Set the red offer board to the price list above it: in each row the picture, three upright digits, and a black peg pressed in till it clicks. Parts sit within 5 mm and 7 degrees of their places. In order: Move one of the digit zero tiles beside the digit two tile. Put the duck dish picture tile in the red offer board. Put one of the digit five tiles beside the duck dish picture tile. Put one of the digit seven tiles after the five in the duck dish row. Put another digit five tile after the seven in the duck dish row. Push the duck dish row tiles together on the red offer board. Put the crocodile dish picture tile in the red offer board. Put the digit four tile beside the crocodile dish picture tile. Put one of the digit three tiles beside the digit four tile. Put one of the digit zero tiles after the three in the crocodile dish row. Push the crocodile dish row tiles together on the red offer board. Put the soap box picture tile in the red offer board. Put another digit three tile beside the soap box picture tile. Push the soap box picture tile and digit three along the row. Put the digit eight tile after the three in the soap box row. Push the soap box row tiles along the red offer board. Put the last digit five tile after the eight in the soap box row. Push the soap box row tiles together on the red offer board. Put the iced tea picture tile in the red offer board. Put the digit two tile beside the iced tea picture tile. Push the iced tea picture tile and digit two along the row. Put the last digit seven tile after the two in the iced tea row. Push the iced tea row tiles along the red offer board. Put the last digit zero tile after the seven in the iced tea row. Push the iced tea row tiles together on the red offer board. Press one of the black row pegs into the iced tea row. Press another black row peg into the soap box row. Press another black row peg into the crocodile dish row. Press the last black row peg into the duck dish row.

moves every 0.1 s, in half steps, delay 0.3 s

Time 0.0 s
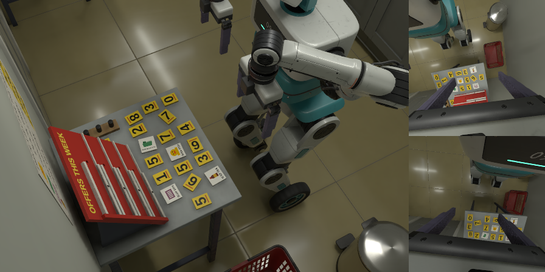C560 R511787510500600500542500409128e485733579 L535763422500600500542500409128e607714410

hold
B501500506
B502500520
B503500537
L502500498 B505500552
L502500498 B506500560
R500500498 B506501560
B505501553
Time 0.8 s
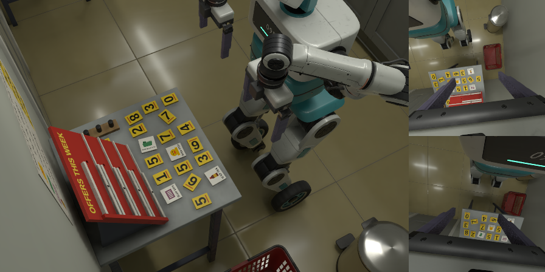C560 R511787501500600500551500414128e478733568 L544763416500600500551500414128e617714412

B504500540
B502500522
hold
L498500502
R500500502
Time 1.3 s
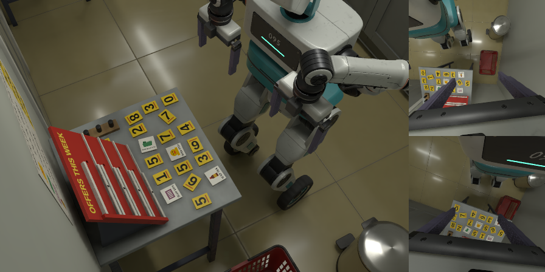C560 R513787487500600500565500424128e469733547 L560763409500600500565500424128e633714418

hold
hold
hold
R500504500 L500504500
R500514500e500514500 L500514500e500514500
R500528500e500530500 L500528500e500530500
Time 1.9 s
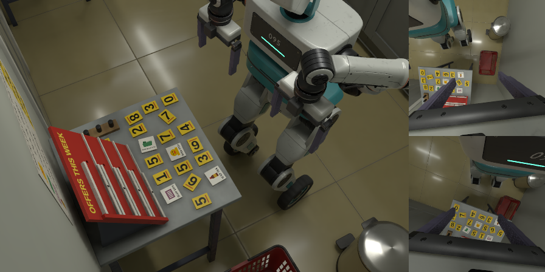C560 R513787487500600500565500424128e469733547 L560763409500600500565500424128e632714418

R500540500e500540500 L500540500e500540500
R500550500e498544500 L500550500e502544498
R500550500e498546500 L500550500e502544498
R500546500e498544500 L500546500e500542498
R500540500e500540500 L500540500e500540500
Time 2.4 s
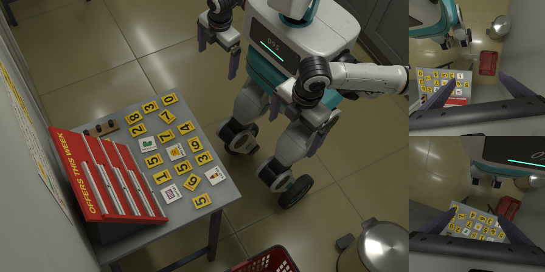C560 R513795487500600500565500424128e469738547 L560770409500600500565500424128e633719418

R500538500e500540500 L500538500e500540500
R500540500e500540500 L500540500e500540500
R500540500e500540500 L500540500e500540500
R500538500e500540500 L500538500e500540500
R500538500e500538500 L500538500e500540500
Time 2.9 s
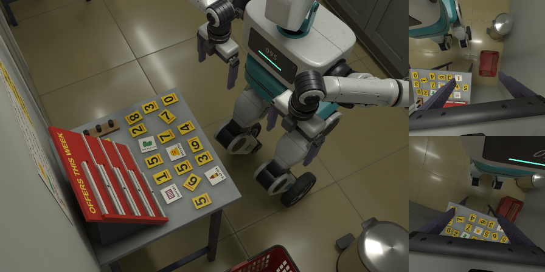C560 R513808487500600500565500424128e469753547 L560784409500600500565500424128e633733417

R500532500e502536500 L500532500e498538502
R500518500e504526503 L500520500e497528504
R500506500
hold
L500500500
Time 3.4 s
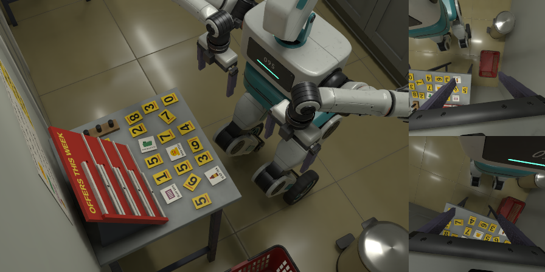C560 R513817487500600500565500424128e469762547 L560793409500600500565500424128e632743418

hold
hold
R482506495498514500491
R461514488498530498500
R436524482497548495500
R419530476495564495500
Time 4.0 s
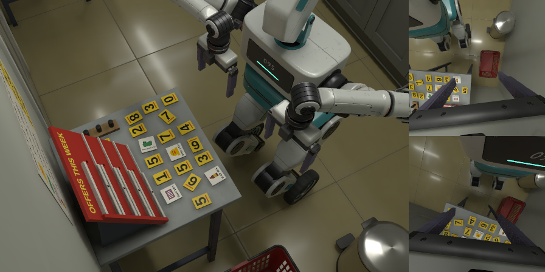C560 R513817487500600500564500423128e469763548 L560792409500600500565500424128e632743418

R409532474495570495500e487522530
R409532474497570495500e490518525
R409532472497572495500e491520517
R409534472495572493500e490522511
R409534472495570493500e491520507
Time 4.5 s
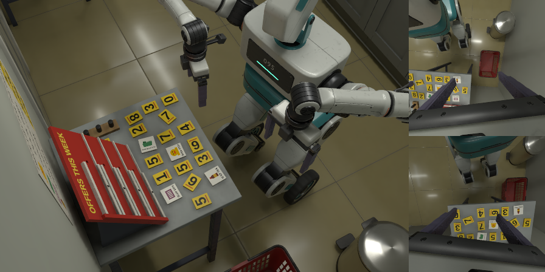C560 R495823482504600496522495402119e466768554 L560792409500600500565500424128e632743418

R409532474497570493500e492518499
R409532472497570491500e493518493
R409532470498570490500e492518483
R408536468500564490500e494518475
R406538466499554492500
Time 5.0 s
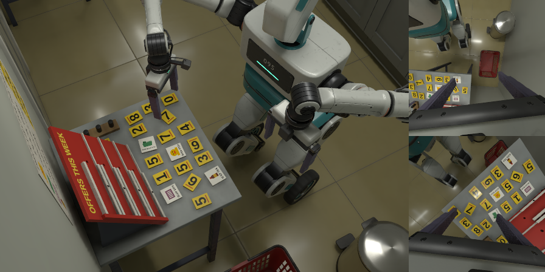C560 R470832475506599490455494411119e463774556 L560792409500600500565500424128e632743418

R407540462499538496500
R409544458498522498500
R412546452498510500500
R416544453
R435534462
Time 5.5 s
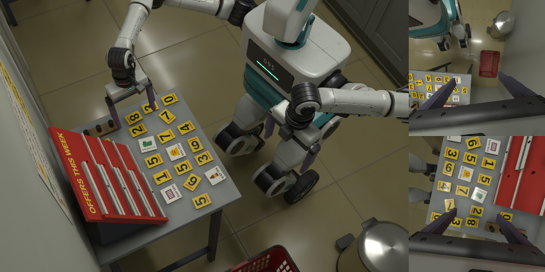C560 R442844465509599486414501449119e461782543 L560792409500600500565500424128e632743418

R455522473
R478510483
hold
hold
hold
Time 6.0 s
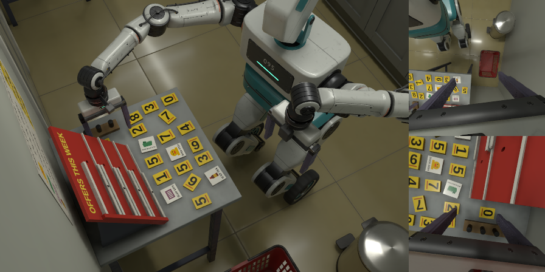C560 R425853456510598485412501452119e464790526 L560793409500600500565500424128e632743418

hold
R500500500
hold
hold
hold
R500514500
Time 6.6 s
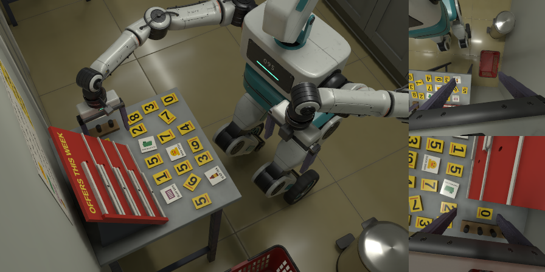C560 R424853455509598485413500451119e464790525 L560793409500600500565500424128e632743418

R498530500
R498540500
R498542500
R498534500
R500524502
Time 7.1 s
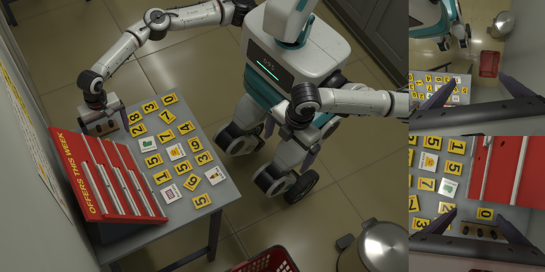C560 R424859455509598485413500451119e464792525 L560793409500600500565500424128e632743418

R500512500
hold
hold
R500500500500500500460
R500500500500500500460
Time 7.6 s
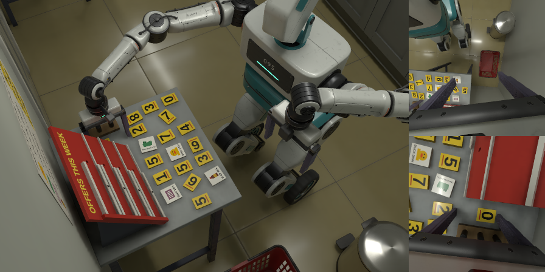C560 R424864455509598485413500451119e463795526 L560793409500600500565500424128e632743418

R500500500500500500460
hold
R502500500500500500460
R500500500500500500460
R500500500500500500460
R500500500500500500460
R500500500
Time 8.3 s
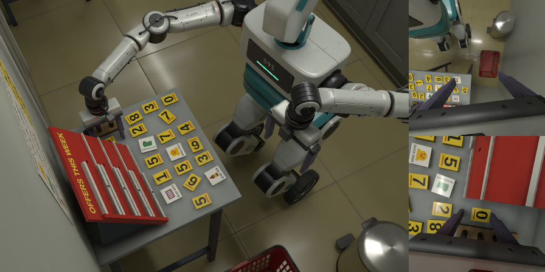C560 R424864455509598485413500451079e463795526 L560793409500600500565500424128e632743418

R500500500500500500460
R500500500500500500490
R500500500500500500490
R500500500500500500490
hold
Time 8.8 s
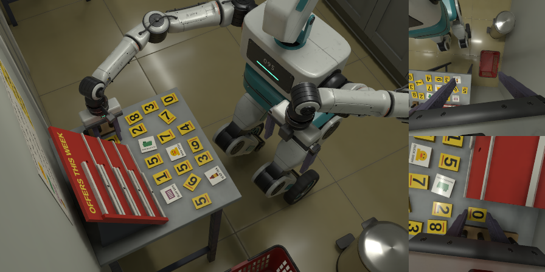C560 R424864455508598485413500451054e463795526 L560793409500600500565500424128e632743418

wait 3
R500480500
R502460500500502500500
R515444506502518500500
R530446517504538501500e491452545
R543466525506556501500e493448560
R552492528506566499500e495462562
R556504529504570499500e496472556
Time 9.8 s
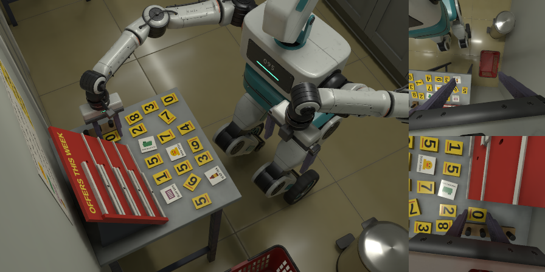C560 R426855456506599485408500460054e463791528 L560793409500600500565500424128e632743418

R556506529502570498500e501470549
R556506531502570500500e504472541
R556506531500572500500e505474535
R556506529500572502500
R554506528498570502500
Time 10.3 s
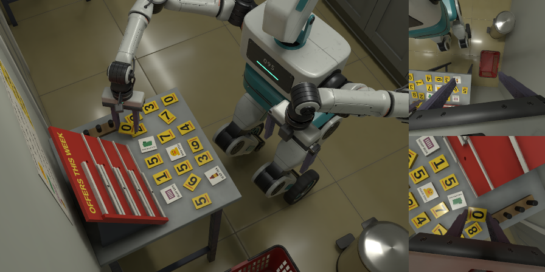C560 R440853464497599487402500522054e462780544 L560793409500600500565500424128e632743418

R554508528496570501500
R550514528496566501500
R536528519498546502500
R519540509498526500500
R508540503e497506491
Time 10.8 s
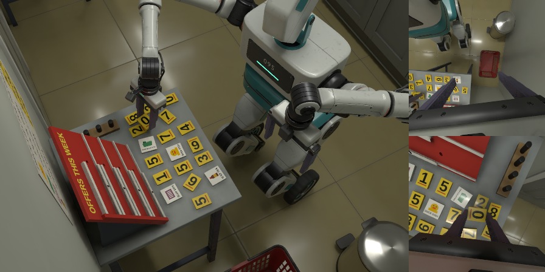C560 R456855472487599490437499577054e464773552 L560793409500600500565500424128e632743418

R502530500
R500516500
R500506500500500500510
R500502500500500500509
hold
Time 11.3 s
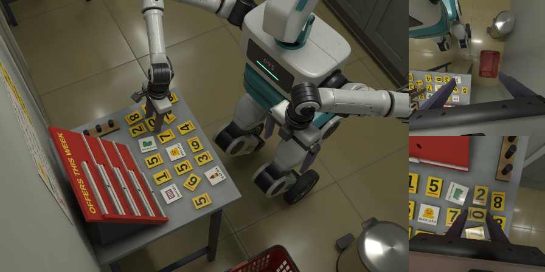C560 R459864474485599491451500587054e464773551 L560793409500600500565500424128e632743418

hold
hold
hold
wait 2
R500486500
R500468500
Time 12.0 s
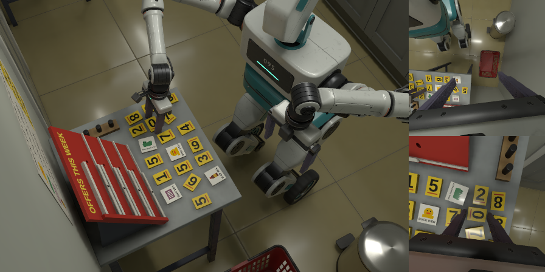C560 R459864474485598491451500587063e464773551 L560793409500600500565500424128e632743418

R502442500503502496500
R504424503505502493500
R508416503508502485500
R509418505509504481500
R508434503509502483500
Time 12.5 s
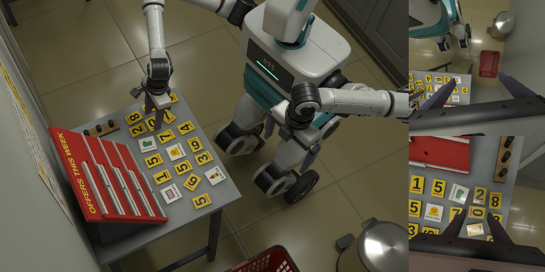C560 R460853474488599493452500588063e465769552 L560793409500600500565500424128e632743418

R506456503508502489500
R504480501
hold
hold
hold
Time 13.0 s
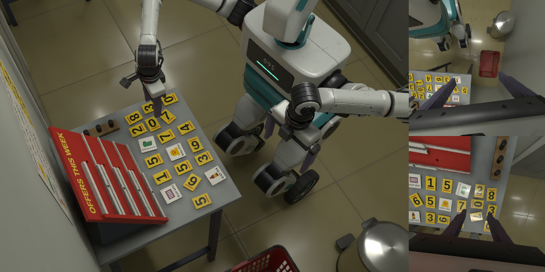C560 R462838475500600500454500589063e467766550 L560793409500600500565500424128e632743418

hold
hold
R498502500
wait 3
B499500504
B498500517
R502500500 B497500535
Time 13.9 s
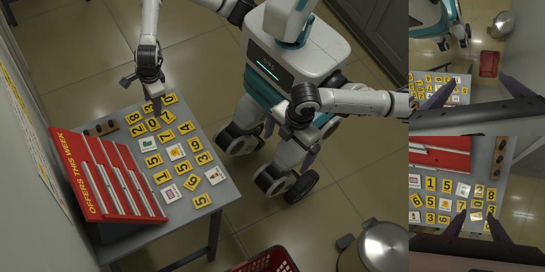C560 R461838475499600500454500589063e467766550 L560793409500600500565500424128e632743418

L502500498 B495500551
R502500498 B494500559
L504500501 B494500560
B495499554
B496499542
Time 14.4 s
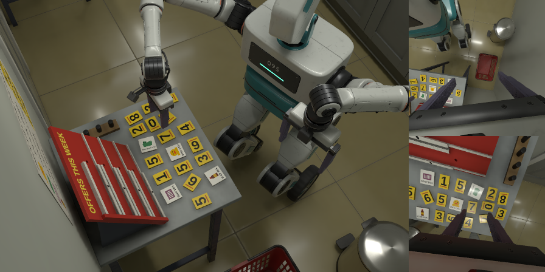C560 R470838460500600500442500581063e465766534 L577793408500600500575500434128e648743427

B498500526
L496500499
R498500502 L496500499
hold
hold
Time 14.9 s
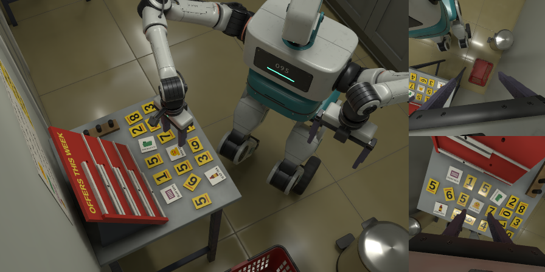C560 R481838446499600500431500573063e465766520 L594793410500600500583500445128e661744438

hold
hold
hold
R500514500500508500497 L510498487
R502532498500518500500 L523496469
R503554496500530500500 L536492447
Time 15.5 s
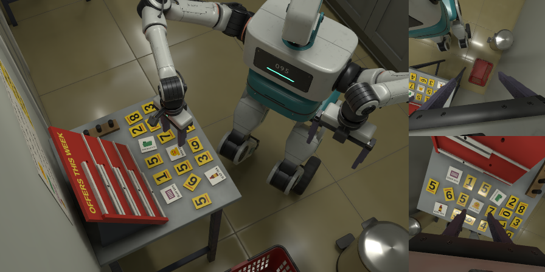C560 R480838447499600500431500573063e465766520 L593793410500600500583500444128e660743437

R503564496498538500500 L546490434
R502558498498534500500 L541492443
R502540498500524500500 L528494462
R502520498500512500500 L515496482
hold
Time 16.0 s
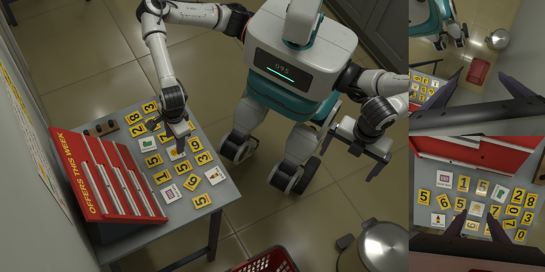C560 R481850446500600500451500587060e464769519 L601791398500600501583501444128e662746435

hold
hold
hold
hold
hold
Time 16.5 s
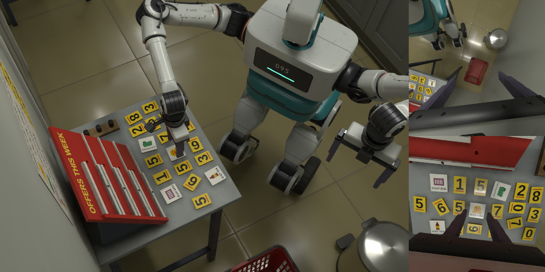C560 R481854446500600500458500591060e463771517 L604790394500600500583500444128e663748433

hold
hold
R500498500
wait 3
R500514500
R500528502500502498500
R500538502
R500540502
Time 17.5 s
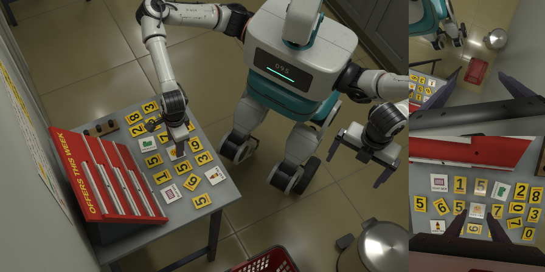C560 R481853446499600499458500591060e463770517 L604790394500600500583500444128e663748434

R500534500
R500524500
R500514500
hold
hold
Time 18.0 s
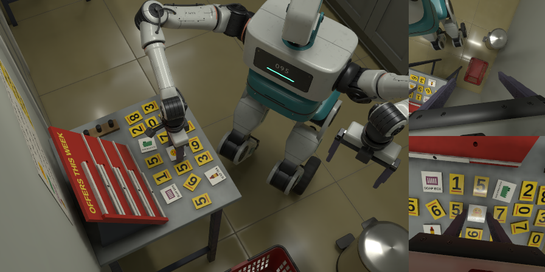C560 R481862446500600500459500591060e462774516 L604790394500600500583500444128e663748434

R500498500500500500460
R500498500500500500460
R500500500500500500460
R500500500
R500500500500500500460
R500500500500500500490
R500500500500500500490
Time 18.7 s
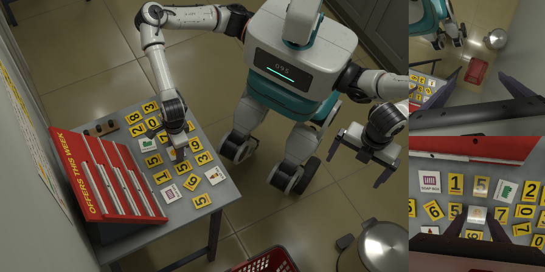C560 R481864446500600500459500591054e462775516 L604790394500600500583500444128e663748434

R500500500500500500490
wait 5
R500482500e506486501
R496464497500500502500
R481442491497498508500
R464430483494498515500
R443428473489500523500
R430432467485498530500
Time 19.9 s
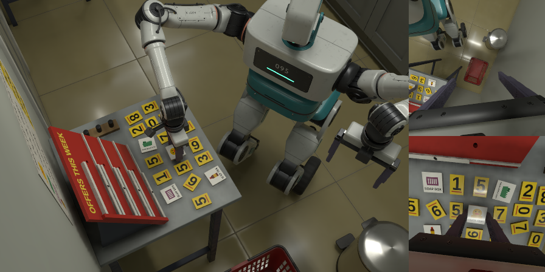C560 R480860446500600499459500591054e463773516 L604790394500600500583500444128e663748434

R423434462485498532500
R421434462483498534500
R421432462483498534500
R423432462483498534500e516474504
R423434462485498534500e514480502
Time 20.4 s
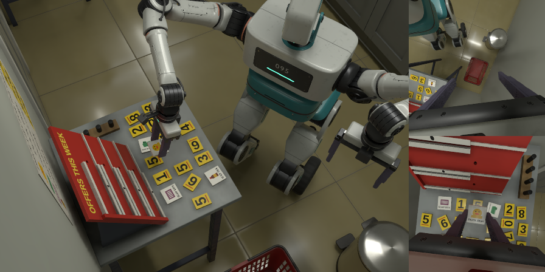C560 R465841438478597489457501590054e466765519 L604790394500600500583500444128e663748434

R421432462483498534500e502498500
R421432462483500534500e498504500
R421434462483500534500
R423434462485498534500
R428438465485498532500e495510495
